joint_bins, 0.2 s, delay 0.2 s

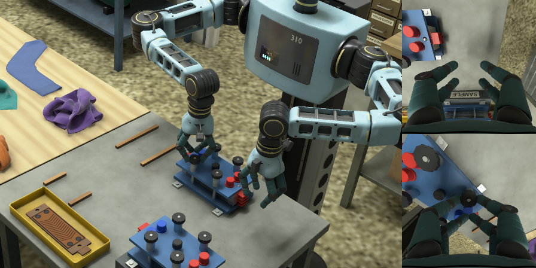R joints 81 25 -88 103 -98 91 -59, 419 -33 110, 0 -1 -100, 73 -68 0, 23, tips 18 -20 131, 19 19 131, -19 7 128, -19 -8 128. L joints 96 55 -98 111 -88 86 143, 447 211 144, 0 0 -100, 4 100 0, 38, tips 19 27 131, 19 -27 131, -19 -27 131, -19 27 131. Torso joints 745. Base. Camera 1441 819 1125, -63 -52 -58, -68 73 9

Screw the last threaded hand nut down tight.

124 122 132 123 125 131 218 19 128 127 128 128 129 128 128 129 128 128 127 128 128 128 128 128 128 128 128 86 128 128 128 128 128 128 128 128 128 128 128 128 128 128 128 128
